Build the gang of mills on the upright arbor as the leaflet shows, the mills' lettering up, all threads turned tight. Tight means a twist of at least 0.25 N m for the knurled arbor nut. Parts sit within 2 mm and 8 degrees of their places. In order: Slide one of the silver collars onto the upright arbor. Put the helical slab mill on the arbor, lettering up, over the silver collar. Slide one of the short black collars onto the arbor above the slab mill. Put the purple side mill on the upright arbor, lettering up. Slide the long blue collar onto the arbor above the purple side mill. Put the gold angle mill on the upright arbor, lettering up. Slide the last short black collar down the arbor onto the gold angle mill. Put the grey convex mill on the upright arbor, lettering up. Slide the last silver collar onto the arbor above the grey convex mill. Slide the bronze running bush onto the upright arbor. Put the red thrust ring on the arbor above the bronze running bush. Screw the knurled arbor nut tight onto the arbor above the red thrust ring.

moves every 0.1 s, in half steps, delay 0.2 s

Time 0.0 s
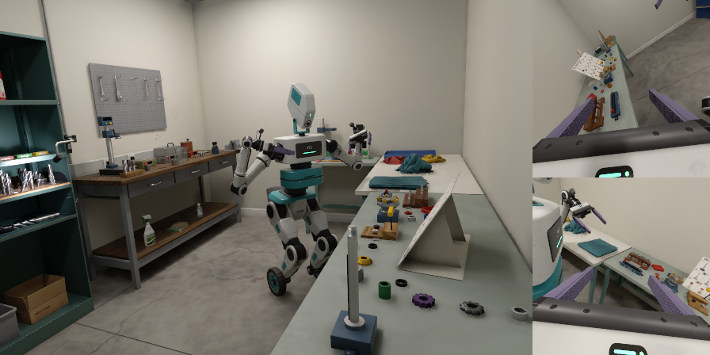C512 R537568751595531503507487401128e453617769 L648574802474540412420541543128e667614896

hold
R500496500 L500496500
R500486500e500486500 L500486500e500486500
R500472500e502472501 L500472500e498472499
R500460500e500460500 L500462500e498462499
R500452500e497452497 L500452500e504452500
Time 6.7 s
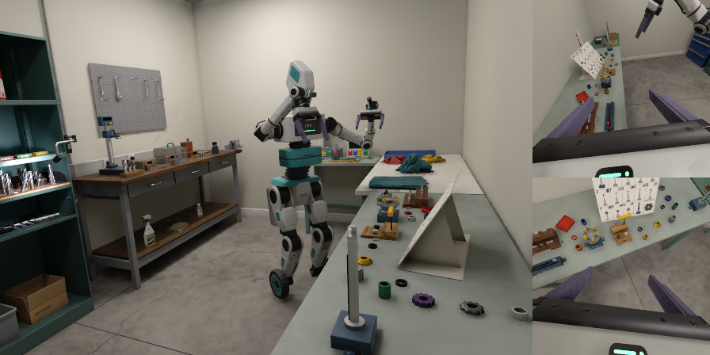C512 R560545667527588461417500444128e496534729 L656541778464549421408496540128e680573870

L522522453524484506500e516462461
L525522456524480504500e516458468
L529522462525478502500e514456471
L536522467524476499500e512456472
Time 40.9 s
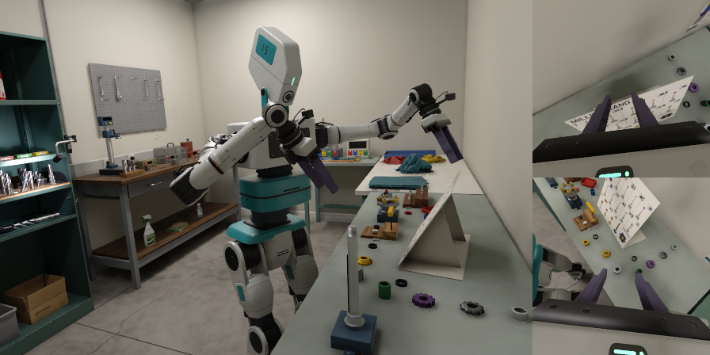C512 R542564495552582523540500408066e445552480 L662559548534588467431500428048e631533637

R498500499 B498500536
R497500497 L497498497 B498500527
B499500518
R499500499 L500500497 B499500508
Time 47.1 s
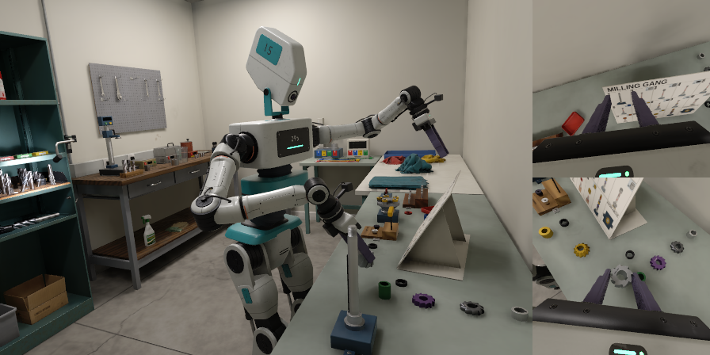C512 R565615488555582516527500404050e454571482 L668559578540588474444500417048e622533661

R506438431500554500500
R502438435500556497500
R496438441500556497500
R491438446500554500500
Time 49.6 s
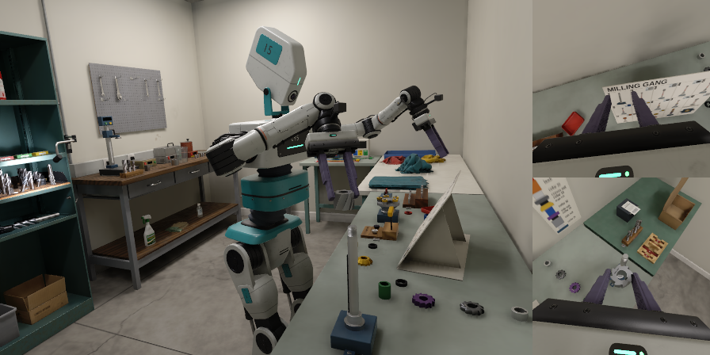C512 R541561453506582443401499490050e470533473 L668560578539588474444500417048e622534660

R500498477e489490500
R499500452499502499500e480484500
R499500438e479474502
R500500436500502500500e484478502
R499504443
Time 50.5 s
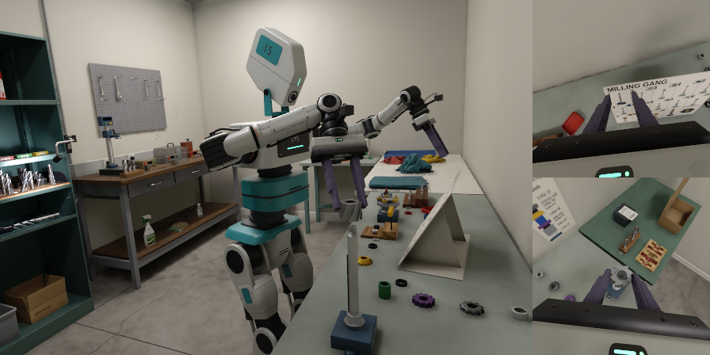C512 R541563435505582443400499491050e466529473 L668560578540588474444500417048e622534660

R501528501
R500532503
R499534501
R499544501
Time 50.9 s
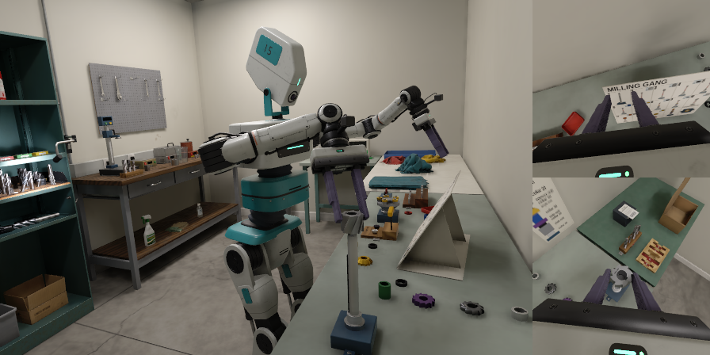C512 R541569434505582443400500491050e465532473 L668560578540588474444500417048e622534660

R499552501
R500546500
R500536500
R499536501
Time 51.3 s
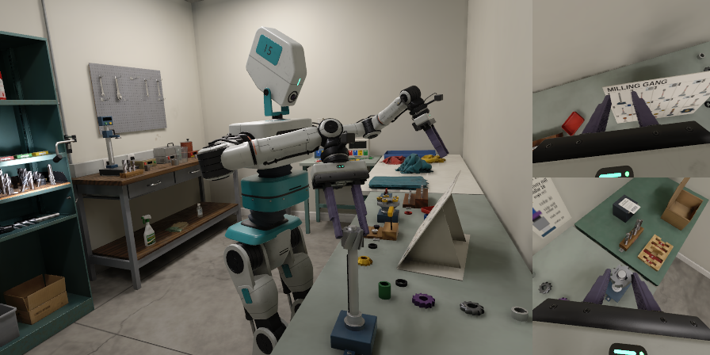C512 R541579434505582443400500491050e463536473 L668560578539588474444500417048e622534660

R499546501
R500556500
R500564500
R499568501
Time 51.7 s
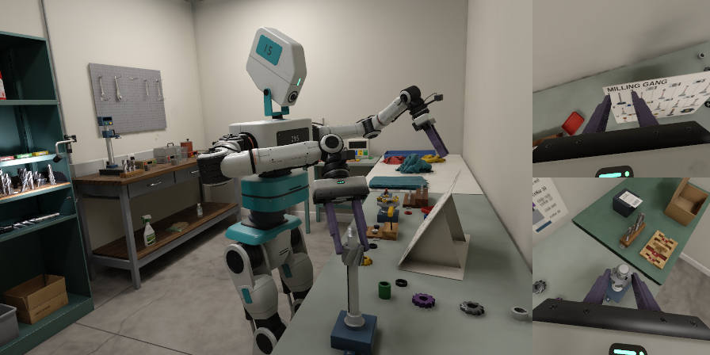C512 R541589434505582443400500491050e463540473 L668560578539588474444500417048e622534660

R499570501e504518501
R500570500
R500564500
R499552501
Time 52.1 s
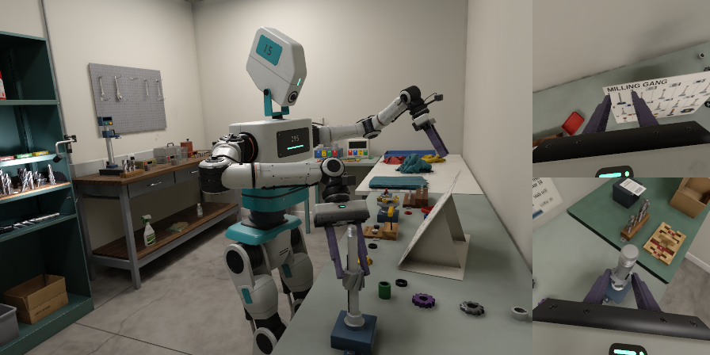C512 R541605434505582443400500491050e463545473 L668560578539588474444500417048e622534660

R499540501
R500526500
R499516501
R499506501
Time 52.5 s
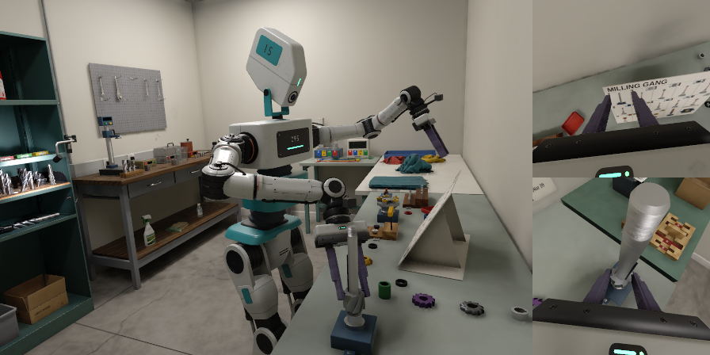C512 R541617434505582443400500491050e463549474 L668560578539588474444500417048e622534660

hold
hold
R500502500500500500515
hold
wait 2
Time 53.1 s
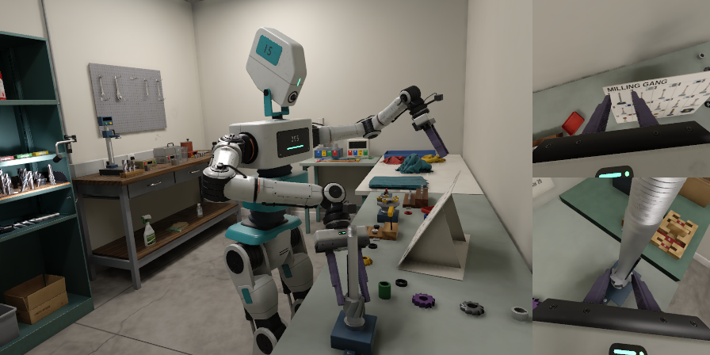C512 R541619434505582443400500491050e464550474 L668559578540588474444500417048e622534660

hold
hold
R500484500
R500460500
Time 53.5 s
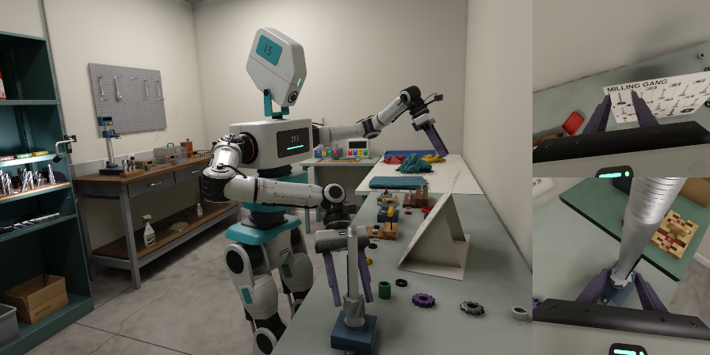C512 R541619434505582443400500491065e464551474 L668560578540588474444500417048e622534660

R500432500
R501410501
R500396500
R500392500e503458497
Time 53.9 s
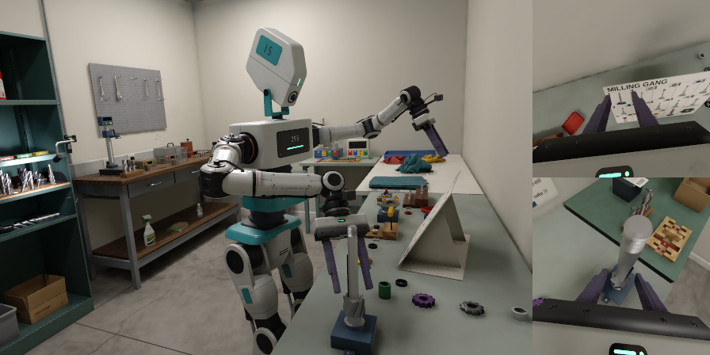C512 R541609434505582443400500491065e463548473 L668560578540588474444500417048e622534660

R500392500e506454497
R500392500
R501396501500500500486
R506396503501498501500
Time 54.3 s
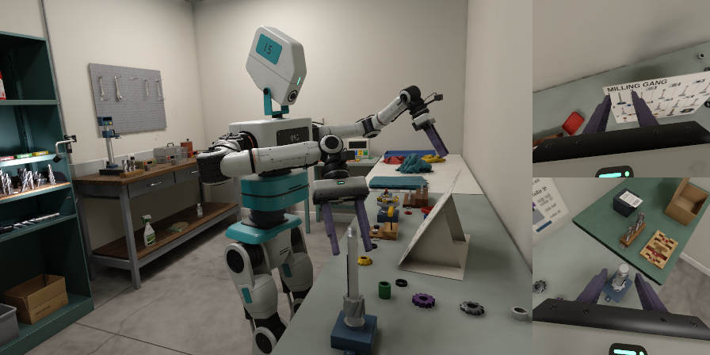C512 R541585434505582443400500491065e463539473 L668560579540588474445500417048e622533661

R524422524501490501500
R552464556503480500500
R572494575504474501500
R578502581504474501500
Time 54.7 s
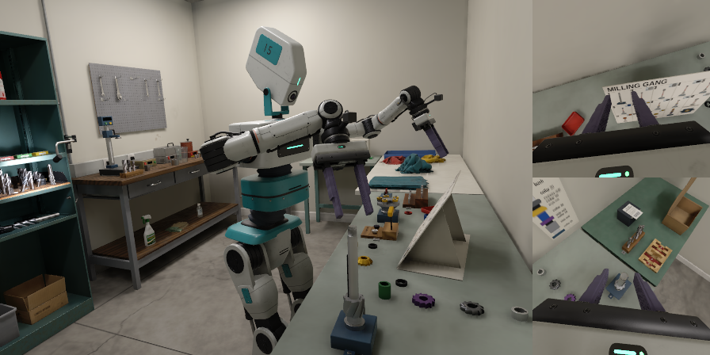C512 R545566438508583444401500486051e466531473 L668559578540588474444500417048e622534660

R578502583504474501500
R578502583504474501500e555492509
R575512581504472501500e551494510
R571530576506472503500
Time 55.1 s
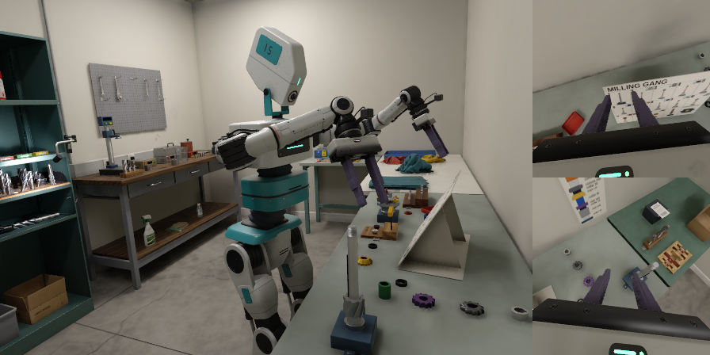C512 R562566456518584450406500466051e478530474 L668560578540588474444500417048e622534660

R562554568506472503500
R552576556506472503500
R542590546504472501500
R538594542504472501500
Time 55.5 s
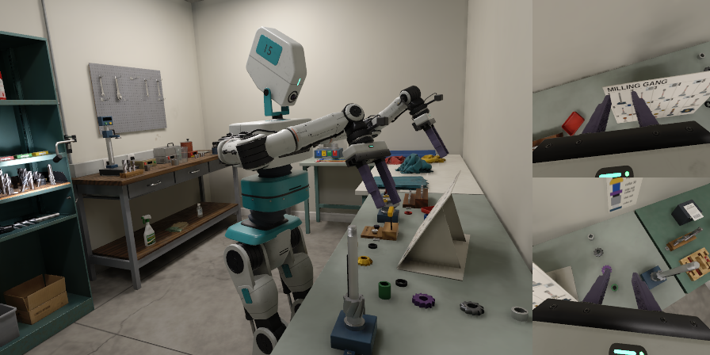C512 R576574472526587457415499447051e489532476 L668560579540588474444500417048e622534660

R535596542504472501500
R536596540504474501500
R536596540504474504500
R536594540504474504500
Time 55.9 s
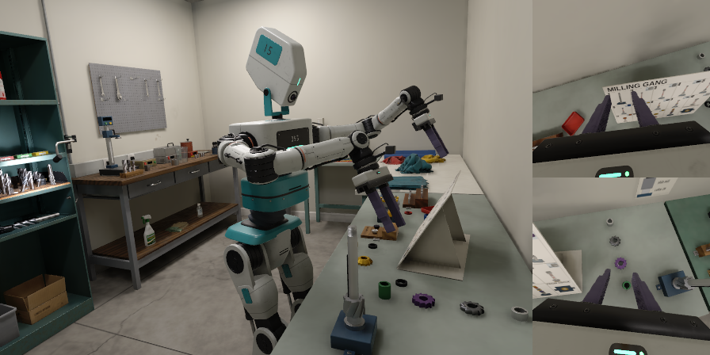C512 R585596481532588466428499430051e493541477 L668559578540588474444500417048e622534660

R535592542503474503500
R532590539503474503500e522538518
R525578529501480501500e516530515
R512562514e507524510
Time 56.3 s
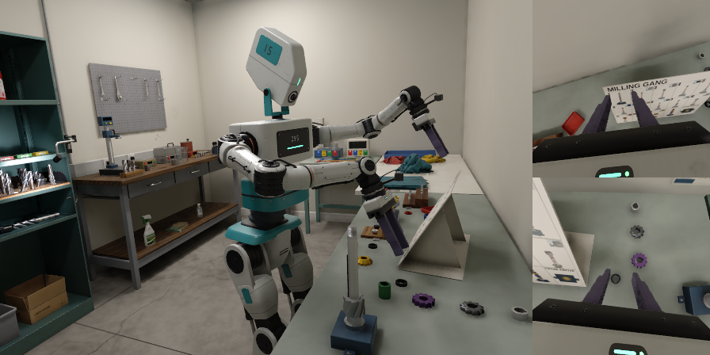C512 R593616490535590475443499418051e498551481 L668559578540588474444500417048e622534660

R503540506501498499500
R500516500
R500502500
hold
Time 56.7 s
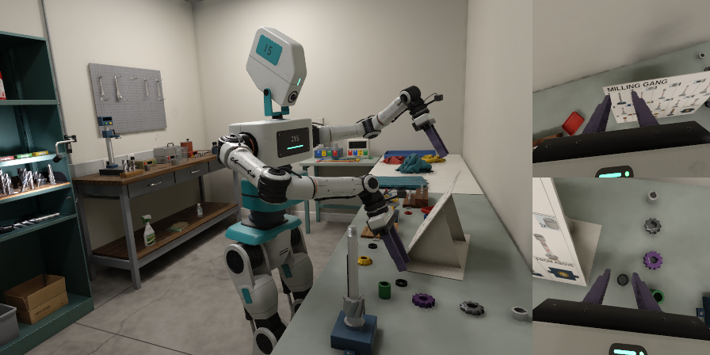C512 R595628493536591478449500414051e500557483 L668560578540588474444500417048e622534660

hold
R497520494
R494538492
R493542490
R494536492
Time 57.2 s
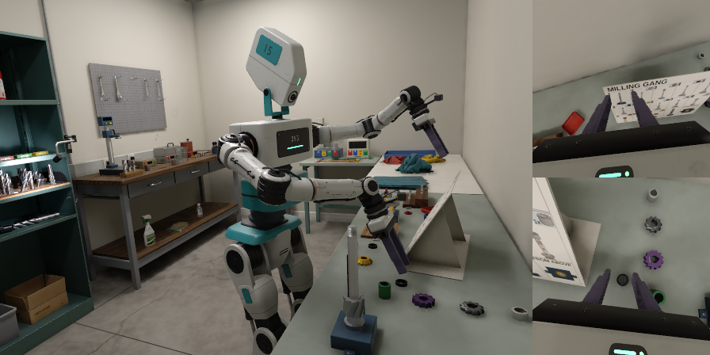C512 R595631493536591478449500414051e500558483 L668559579540588474444500417048e622534660

R497532497
R500526500
R500516500
hold
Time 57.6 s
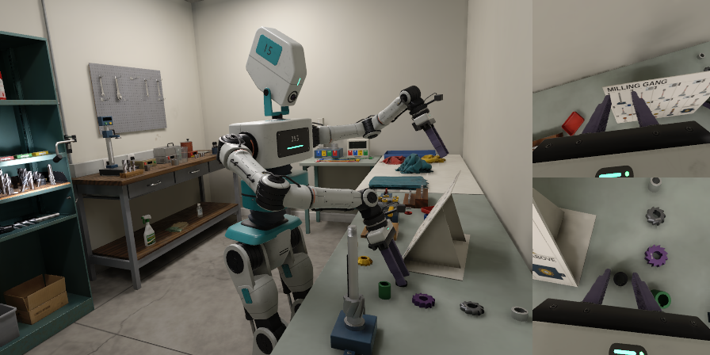C512 R594639491536591478449500414051e499562484 L668559578540588474444500417048e622534660

hold
hold
R500498500500500500460
R500500500500500500460
R500500500500500500460
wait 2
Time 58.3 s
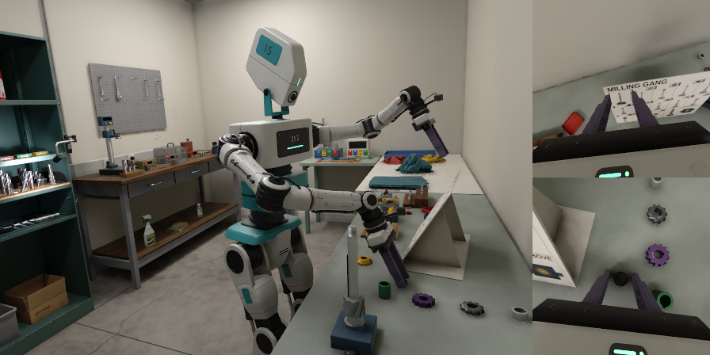C512 R594640491536591478449500414051e499563485 L668559578540588474444500417048e622534660

R500500500500500500467
hold
hold
R500484500
R499460499
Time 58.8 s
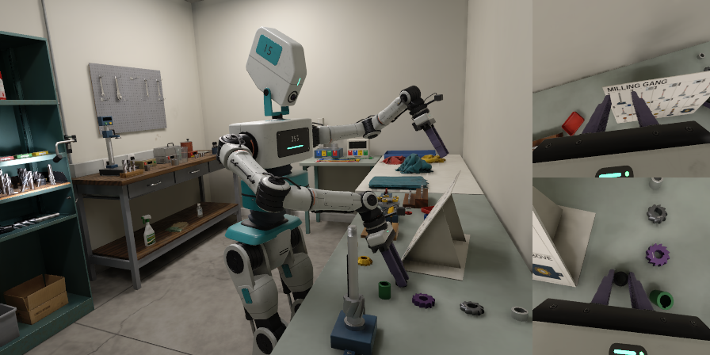C512 R594640491536591478449500414033e499563485 L668559578540588474444500417048e622534660

R491434492500498500500
R480414483
R470404477500498500500
R466404472501496501500
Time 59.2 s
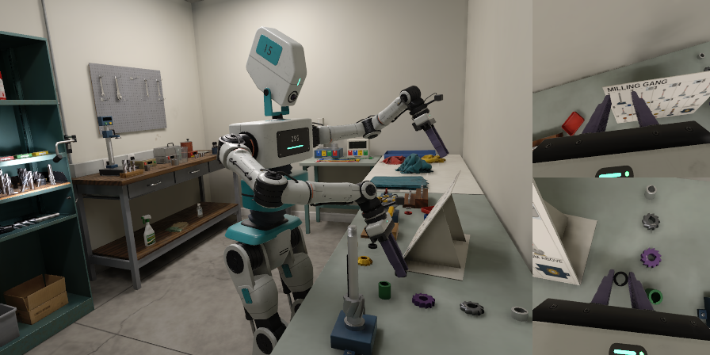C512 R592629490537590478449500414033e497559482 L668560578539588474444500417048e622534660

R465404470e461446477
R464402468499498501500
R463402470499498501500
R464404471501496501500
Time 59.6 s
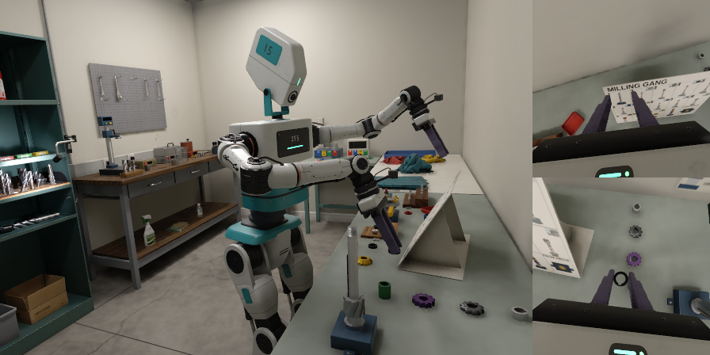C512 R585608484537591479451500413033e489548477 L668559578539588474444500417048e622534660

R465404470
R465404470500498500500
R465404470500496500500
R464404471
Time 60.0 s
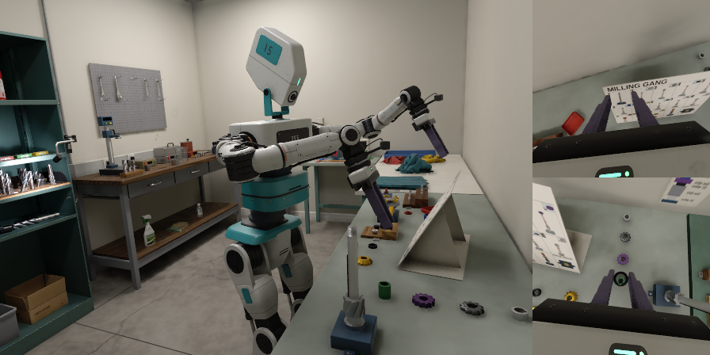C512 R577586477537591480453500412033e480539474 L668560578539588474444500417048e622534660

R455418463499498501500
R441444449499498501500
R428472436500496500500
R421490432
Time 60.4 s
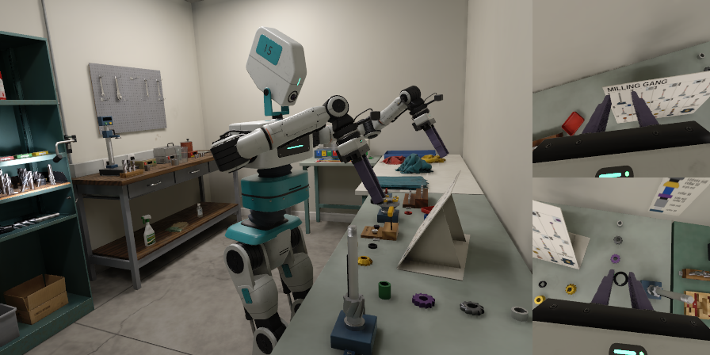C512 R568567469538591481456499410033e473531473 L668560579539588474444500417048e622534660

R418498432500498500500e422502506
R418500432500498500500
R420500431500496500500
R422502434
